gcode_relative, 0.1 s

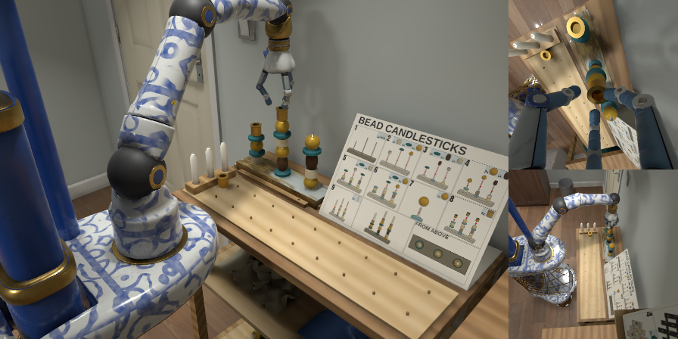R 590 131 278, 0 0 -100, 61 -79 0, 39, tips 0 -30 147, 21 14 145, -22 16 146. Base. Camera -252 -702 688, 58 66 -47, 74 -67 -4

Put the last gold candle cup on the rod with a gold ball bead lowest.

G91 G1 X-12.7 Y8.3 Z-1.1 A0.1 B-0.1 C1.1 S46.8
